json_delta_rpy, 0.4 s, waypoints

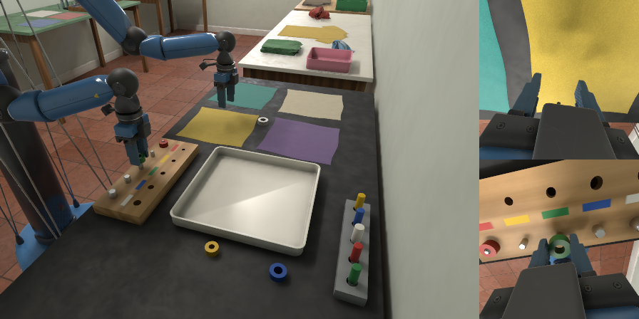R 487 -78 71, 0 0 -100, -1 -100 0, 34. L 600 355 73, 0 0 -100, -17 -99 0, 56. Base. Camera 992 -705 594, -25 78 -58, 95 31 0

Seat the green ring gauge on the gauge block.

{"right": {"position": {"x": 0.3, "y": -1.4, "z": -9.6}, "rotation": {"roll": 0.0, "pitch": 0.0, "yaw": 0.5}, "grip": 0.32}, "left": {"position": {"x": -0.2, "y": -0.1, "z": 0.0}}}
